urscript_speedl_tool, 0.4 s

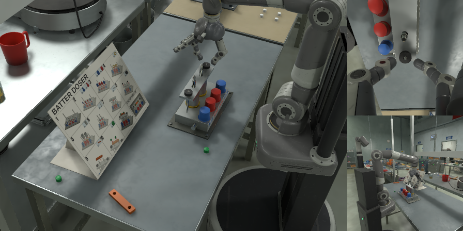R 162 1008 1391, 0 100 0, -87 0 50, 36, tips 0 -30 175, 30 122 159, 0 28 178, -30 123 159. Base. Camera 2017, 2 69 72, 100 -3 0

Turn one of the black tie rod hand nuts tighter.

speedl(in_tool([-0.003, 0.000, 0.056, 0.00, 0.00, -0.02]), a=5)
rq_move(196)
set_thumb([0.000, 0.000, 0.000])
set_index([0.000, 0.000, 0.000])
set_middle([0.000, 0.000, 0.000])
set_ring([0.000, 0.000, 0.000])
set_base([0.000, 0.000, 0.000])
